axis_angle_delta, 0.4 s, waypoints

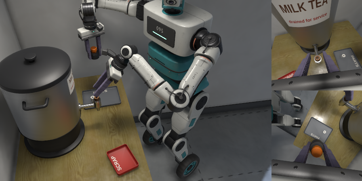R 395 -242 1041, 0 0 -100, 100 -8 0, 47. L 520 -25 1003, 55 -31 -77, -49 -87 0, 48. Base. Camera 954 859 1837, -46 -60 -66, -79 61 -1

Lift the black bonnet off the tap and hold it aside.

right position: 0.0 0.0 0.0; rotation: 0.53 -0.83 -0.19 0.1; gripper: 3.8
left position: 0.3 -0.2 -2.0
base: 0.0 0.0 0.0
